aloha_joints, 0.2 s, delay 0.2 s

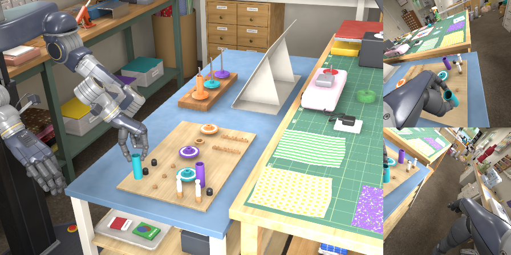R joints 43 49 -34 118 35 -115 18, 457 -259 172, 0 0 -100, 100 0 0, 96, tips 15 -12 123, 21 106 124, 4 106 125, -13 107 122, -28 104 102. L joints 3 56 -56 93 9 -110 92, 532 6 109, 15 -21 -97, -80 -60 0, 10, tips 15 -29 124, 15 -64 125, 6 -43 69, -10 -40 61, -21 -40 55. Torso joints 527. Base. Camera 1282 -827 808, -48 73 -48, 85 53 -5
[0.048, 0.974, -0.981, 1.618, 0.163, -1.922, 1.611, 0.10, 0.015, -0.029, 0.124, 0.015, -0.064, 0.125, 0.006, -0.043, 0.069, -0.010, -0.040, 0.061, -0.021, -0.040, 0.055, 0.752, 0.850, -0.597, 2.064, 0.605, -2.012, 0.312, 1.00, 0.015, -0.012, 0.123, 0.021, 0.106, 0.124, 0.004, 0.106, 0.125, -0.013, 0.107, 0.122, -0.028, 0.104, 0.102, 0.527, 0.000, 0.000, 0.000]

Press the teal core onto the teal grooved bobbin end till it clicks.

[0.036, 1.015, -0.957, 1.621, 0.188, -1.960, 1.600, 0.00, 0.018, -0.053, 0.116, 0.020, -0.042, 0.116, 0.006, -0.043, 0.065, -0.010, -0.041, 0.057, -0.021, -0.041, 0.052, 0.751, 0.851, -0.597, 2.064, 0.606, -2.013, 0.312, 1.00, 0.015, -0.012, 0.123, 0.021, 0.106, 0.124, 0.004, 0.106, 0.125, -0.013, 0.107, 0.122, -0.028, 0.104, 0.102, 0.527, 0.000, 0.000, 0.000]
